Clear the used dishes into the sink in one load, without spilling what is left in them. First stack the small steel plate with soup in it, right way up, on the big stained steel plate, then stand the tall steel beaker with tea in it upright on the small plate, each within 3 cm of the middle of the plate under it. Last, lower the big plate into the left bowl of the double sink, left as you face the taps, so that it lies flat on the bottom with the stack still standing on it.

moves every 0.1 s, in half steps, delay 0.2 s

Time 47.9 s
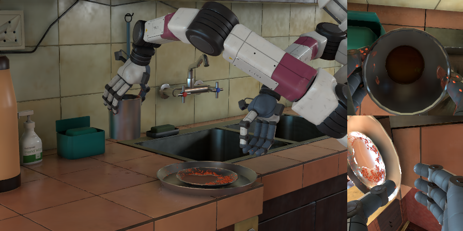C510 R553583628461584463561554558026t500477645i523521647m500521647r477521646e623517711 L467563674469589533574500567089t500556645i523450647m500449647r477453647e524505588

L556498415500524498500e491534382
L556498415500524498500e496542387
L554498416500526498500e497556394
L556496415500526498500e498574398
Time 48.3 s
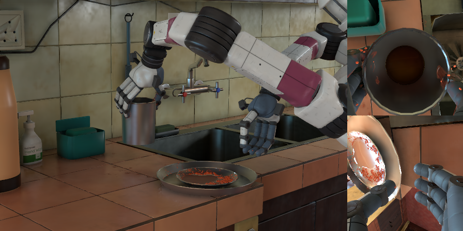C510 R553583628461584463561554558026t500477645i523521647m500521647r477521646e623517711 L478563657475589538584500554089t500556645i523450647m500449647r477453647e522507563

L558498415500526498500e500586408
L559500417498528498500e505592415
L561500418498530498500e510592427
L560502421498530498500e516584436
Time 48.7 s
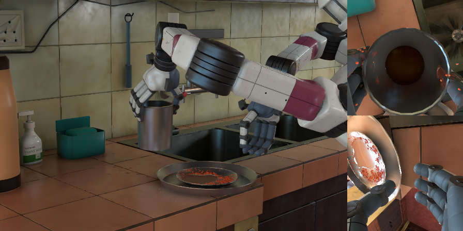C510 R552583628461584463561554558026t500477645i523521647m500521647r477521646e623517711 L491562639483589543593500537089t500556645i523450647m500449647r477453647e522522541

L559502419498530498500e523576440
L563500418500530498500
L564500420500532498500
Re500498500 L562500422498532498500e537546452
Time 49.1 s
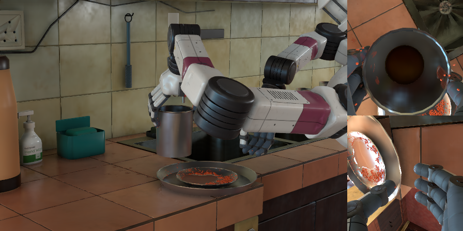C510 R552584628461584463561554558026t500477645i523521647m500521647r477521646e623517711 L504563622492589545599501516089t500556645i523450647m500449647r477453647e526541527

L555500428497528496500e538532456
L551500431497526496500e539528460
L540500445498520498500e531524469
Re500498500 L529504464498516498500e524512479
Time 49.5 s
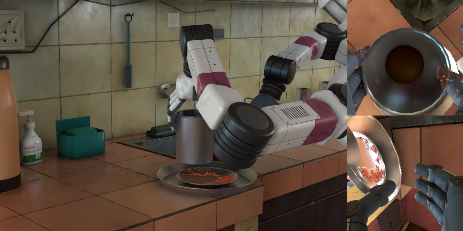C510 R553583628461584463561554558026t500477645i523521647m500521647r477521646e623517711 L516563607502589546600500496089t500556645i523450647m500449647r477453647e534552516

L520512478498510498500e521506482
L510518488
L505518493500502500500
L502518498500502498500
